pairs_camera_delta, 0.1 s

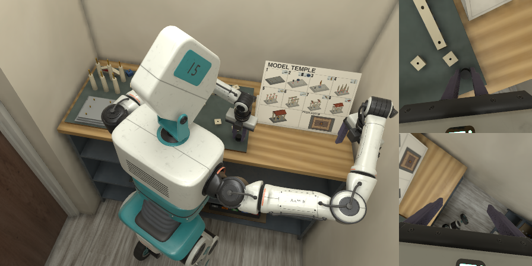R 532 81 1099, 7 59 81, 26 77 -59, 128. L 181 18 1428, 3 53 85, 90 36 -25, 29. Base. Camera 2030, 2 -61 -79

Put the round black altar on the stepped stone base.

R: position x=+0 y=+0 z=+0 | L: position x=+0 y=+0 z=+0 rotation rx=+0.0 ry=+0.1 rz=-0.1 grip=-16 | base forward=+0 left=+0 turn_left=+0.0
